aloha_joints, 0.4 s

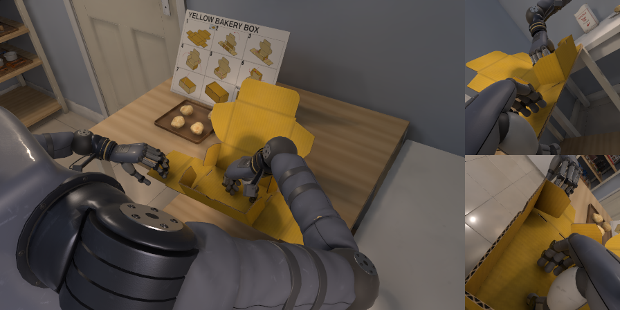R joints 46 31 -63 89 77 -59 -51, 501 -49 797, 11 1 -99, -2 100 1, 41, tips 15 18 124, 21 75 125, 4 73 125, -13 75 122, -28 77 110. L joints 2 52 -29 92 133 -43 -99, 435 207 781, 23 -53 -82, -33 75 -58, 57, tips 15 -11 125, 21 -83 125, 4 -83 125, -12 -83 122, -28 -85 109. Torso joints 702. Base. Camera -24 -417 1500, 60 45 -66, 56 -82 -5
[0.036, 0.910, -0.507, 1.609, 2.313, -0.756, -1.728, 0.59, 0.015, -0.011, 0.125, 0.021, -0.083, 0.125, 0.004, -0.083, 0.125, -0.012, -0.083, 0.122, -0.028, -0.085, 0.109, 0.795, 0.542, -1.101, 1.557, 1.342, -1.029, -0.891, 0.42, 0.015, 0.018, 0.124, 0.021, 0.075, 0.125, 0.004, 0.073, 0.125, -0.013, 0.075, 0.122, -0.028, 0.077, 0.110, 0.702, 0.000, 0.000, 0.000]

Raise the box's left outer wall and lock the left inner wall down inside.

[0.131, 0.864, -0.551, 1.531, 2.304, -0.787, -1.719, 0.59, 0.014, -0.010, 0.124, 0.021, -0.083, 0.125, 0.004, -0.083, 0.125, -0.012, -0.083, 0.122, -0.028, -0.084, 0.109, 0.783, 0.535, -1.109, 1.526, 1.338, -1.020, -0.912, 0.32, 0.015, 0.025, 0.123, 0.021, 0.071, 0.125, 0.004, 0.073, 0.125, -0.012, 0.076, 0.122, -0.028, 0.078, 0.110, 0.702, 0.000, 0.000, 0.000]
